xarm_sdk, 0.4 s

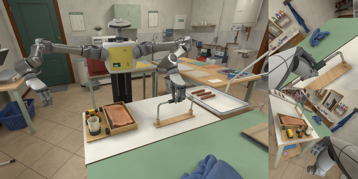R 601 -504 967, 0 0 -100, 70 71 0, 42, tips 14 22 134, 25 80 136, 7 80 136, -11 80 132. L 736 255 956, -1 -1 -100, -98 -18 1, 16, tips 16 -39 136, 27 -71 137, 7 -71 137, -11 -40 112. Base. Camera 1399 -105 1344, -90 15 -41, 18 98 -3
right.set_servo_cartesian([601.1, -503.8, 966.8, 180.0, 0.1, 135.5])
right.set_gripper_position(345)
right.move_thumb(13.8, 21.6, 134.3)
right.move_index(24.7, 80.1, 135.7)
right.move_middle(7.0, 79.8, 135.5)
right.move_ring(-11.2, 80.2, 131.5)
left.set_servo_cartesian([735.9, 255.2, 956.1, 179.6, -0.3, -79.7])
left.set_gripper_position(131)
left.move_thumb(16.4, -38.7, 135.8)
left.move_index(26.8, -70.9, 137.2)
left.move_middle(6.7, -70.8, 137.0)
left.move_ring(-11.4, -39.6, 111.9)
base.move(0.0, 0.0, 0.0)

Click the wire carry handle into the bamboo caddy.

right.set_servo_cartesian([601.3, -503.8, 966.6, 180.0, 0.1, 135.5])
right.set_gripper_position(346)
right.move_thumb(14.1, 21.7, 134.3)
right.move_index(24.7, 79.6, 135.7)
right.move_middle(6.9, 79.3, 135.5)
right.move_ring(-11.1, 80.3, 131.5)
left.set_servo_cartesian([736.2, 255.7, 980.7, 179.7, -0.3, -79.7])
left.set_gripper_position(9)
left.move_thumb(22.7, -69.8, 123.5)
left.move_index(24.5, -57.2, 133.4)
left.move_middle(6.0, -57.4, 131.9)
left.move_ring(-11.4, -39.5, 111.8)
